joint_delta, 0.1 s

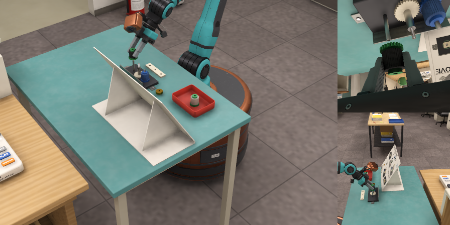R joints 11 -34 137 -16 37 24, 441 -111 912, 60 -29 -74, 43 90 0, 31. Base. Camera 1883 824 2012, -68 -36 -64, -46 89 -1

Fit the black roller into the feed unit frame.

R508499514510478487489 B500500500
